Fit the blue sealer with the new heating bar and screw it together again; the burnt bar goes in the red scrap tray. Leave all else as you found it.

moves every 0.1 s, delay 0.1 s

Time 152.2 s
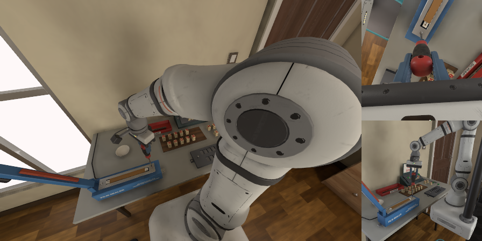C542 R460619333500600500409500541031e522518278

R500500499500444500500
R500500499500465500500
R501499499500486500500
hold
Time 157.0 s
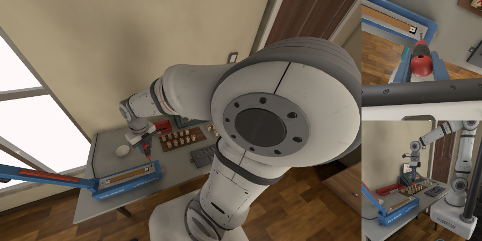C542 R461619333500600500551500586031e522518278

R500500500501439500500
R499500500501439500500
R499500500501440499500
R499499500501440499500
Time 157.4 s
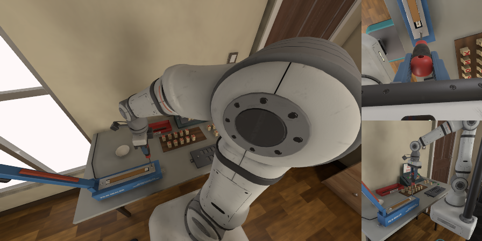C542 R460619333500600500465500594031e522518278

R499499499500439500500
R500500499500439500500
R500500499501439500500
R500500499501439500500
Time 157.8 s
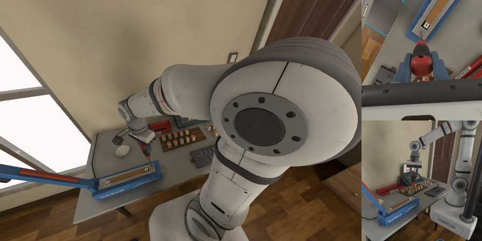C542 R460619333500600500405500531031e522518278

R500501499500443500500
R500504500500464500500
R500506500500491500500
R500504500500523500500
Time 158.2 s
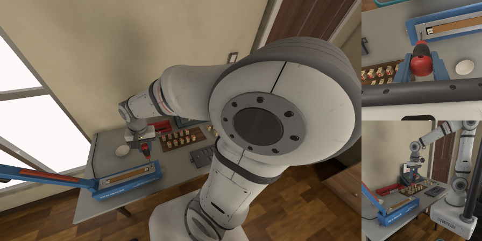C542 R460621333500600500402500479031e521518279

R500503501500548500500
R500502501500559500500
R500502501500561500500
R501502501500562500500
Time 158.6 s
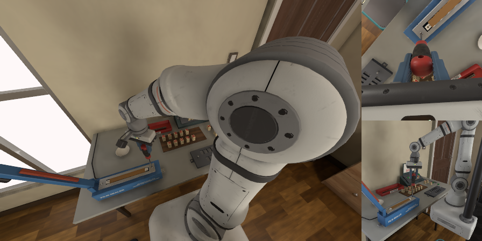C542 R460621333500600500415500553031e521518279

R501502501500562501500
R501502501500562500500
R501502501500562500500
R501502501500561500500
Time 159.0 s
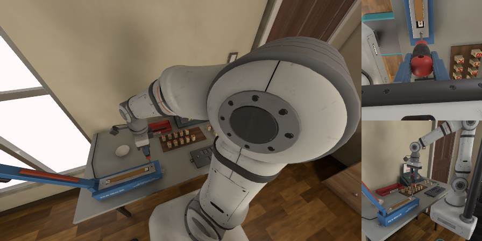C542 R460621334500600500489500599031e521518279

R501502500500561500500
R501502500500562500500
R501502500500562500500
R501502500500562500500
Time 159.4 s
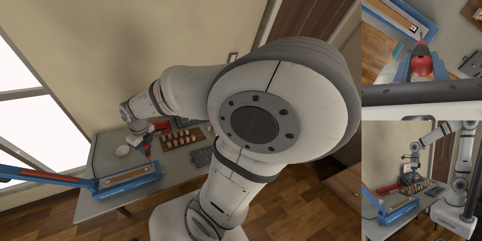C542 R461621333500600500571500571031e521518279

R501502500500562500500
R501502499500562500500
R501502499500561500500
R501502499500561500500
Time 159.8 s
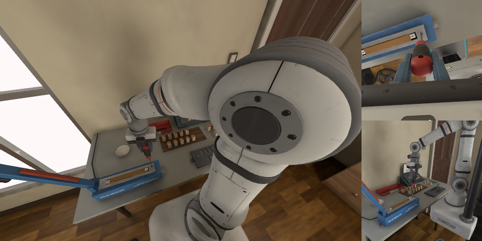C542 R461621333500600500599500489031e521518279

R500502499500562500500
R500502499500562500500
R500502500500562500500
R499502500500562500500
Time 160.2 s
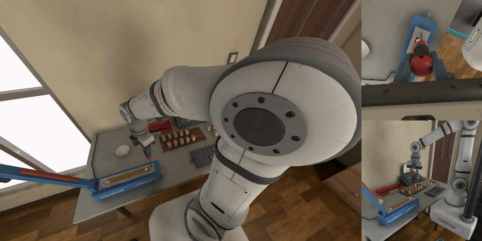C542 R461621333500600500553500415031e522518278

R499502500500558500500
R500502500500537500500
hold
hold
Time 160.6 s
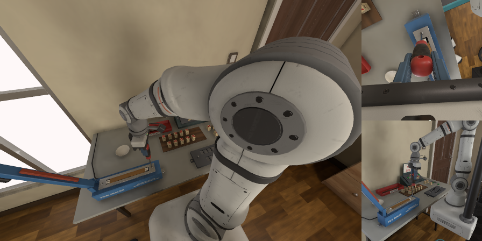C542 R460621333500600500501500400031e521518279

hold
R500498500
R500495500500497500500
R500494500501476500500
R501497500501453500500
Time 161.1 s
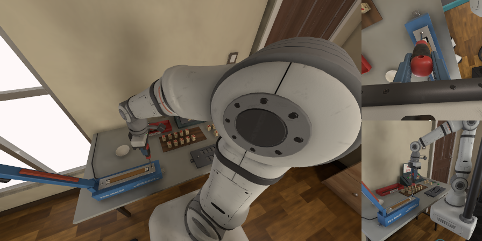C542 R461620333500600500515500401031e522518278

R501499500500441500500
R501500501500439500500
R501500501501440500500
R501500501501440499500
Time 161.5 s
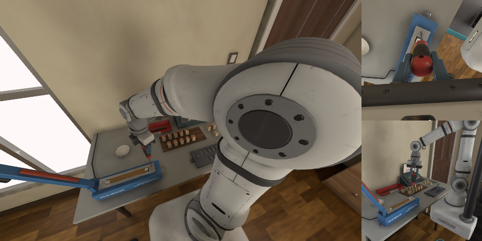C542 R461620333500600500586501449031e523518277

R500500501501439499500
R500500501500439499500
R500499501500439500500
R500499501500439500500
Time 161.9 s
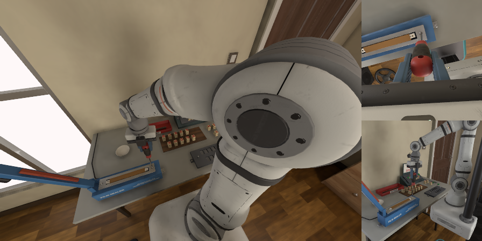C542 R461620333500600500594500535031e522518278

R499500501501439500500
R499500500501439499500
R499500500501439499500
R499499500500440500500
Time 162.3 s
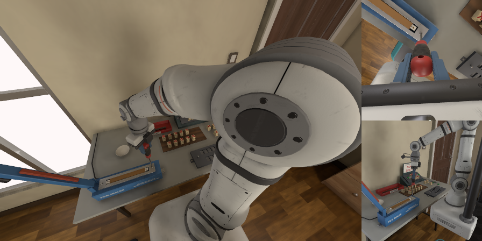C542 R461620333501600500530500595031e522518278

R499499500500440500500
R499500500501439500500
R499500500501439500500
R500499500501439500500
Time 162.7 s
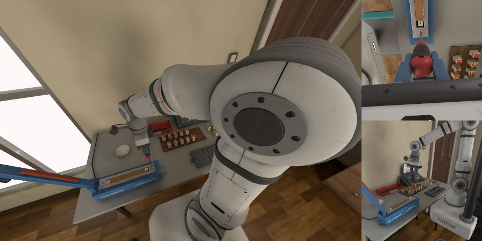C542 R460620333500600500445500583031e522518278

R500499499500439500500
R500500499500439500500
R499501499501440500500
R500502499501444500500
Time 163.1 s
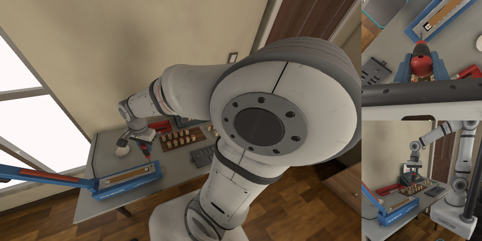C542 R460620333500600500400500509031e522518278

R500503499501464500500
R500505500500490500500
R500504500499522500500
R500503501500548500500
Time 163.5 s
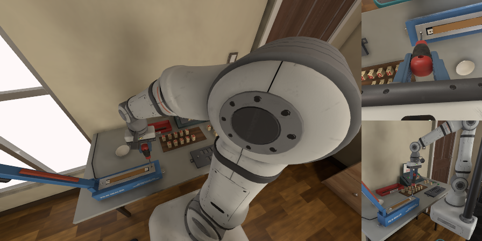C542 R460621333500600500400500491031e521518279

R500502501500559500500
R501502501500561500500
R501502501500562500500
R501502501500562500500
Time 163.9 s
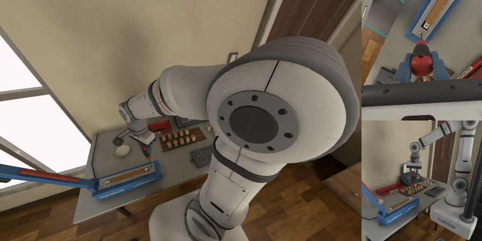C542 R460621333500600500429500571031e521518279

R501502501500562500500
R501502501500562500500
R501502501500561500500
R501502500500561500500
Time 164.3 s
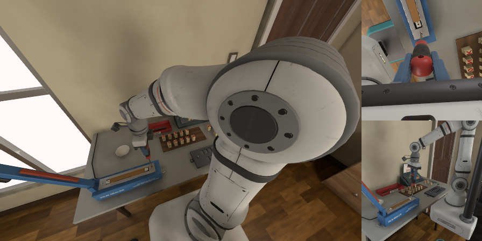C542 R460621334500600500511500599031e521518279

R501502500500562500500
R501502500500562501500
R501502500500562501500
R501502500500562500500
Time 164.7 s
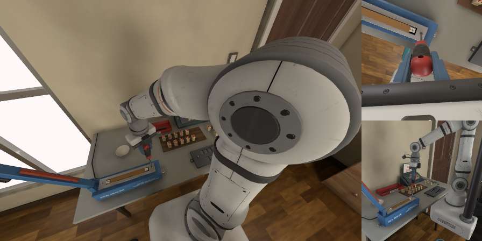C542 R461621333500600500585500553031e521518279

R500502499500561500500
R500502499500561500500
R500502499500562500500
R500502500500562501500
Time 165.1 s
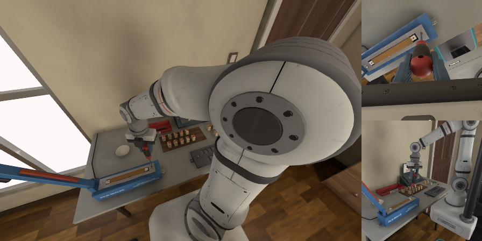C542 R461621333500600500594500467031e521518279

R500502500500562501500
R500502500500562500500
R499502500500561500500
R499502500500557500500
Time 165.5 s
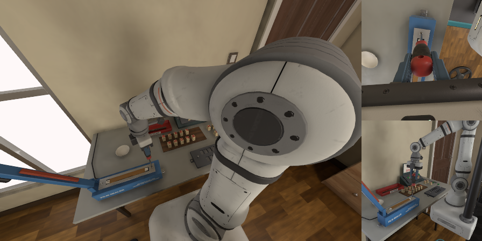C542 R461621333500600500533500406031e521518278

R500502500500537500500
hold
R500502500500503500500
hold
